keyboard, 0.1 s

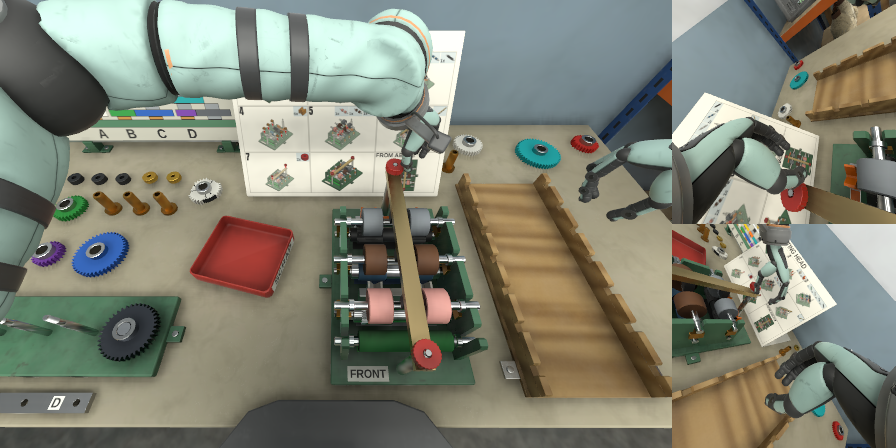R 341 270 216, 0 100 0, -42 0 91, 21, tips 13 22 104, 18 56 105, 3 56 105. L 125 308 339, 0 100 -1, -67 0 -74, 32, tips 19 -21 103, 18 -66 105, 4 -66 105. Base. Head 0 42. Camera 462, 0 83 56, 100 0 0

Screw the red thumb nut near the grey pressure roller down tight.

L> a4 q1 z12 thumb -1 2 0
